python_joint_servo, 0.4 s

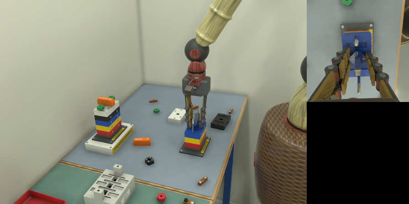R joints -1 -5 41 114 -1 30 98, 424 8 110, 0 -1 -100, -100 9 0, 31. Torso joints 273. Camera 244 1006 705, 29 -84 -45, -95 -30 -5
arm.servo_j([-0.024, -0.084, 0.710, 1.986, -0.017, 0.528, 1.703])
arm.gripper.move(0.031)
torso.move(0.273)

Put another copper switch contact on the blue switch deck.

arm.servo_j([-0.023, -0.083, 0.710, 1.985, -0.012, 0.528, 1.700])
arm.gripper.move(0.042)
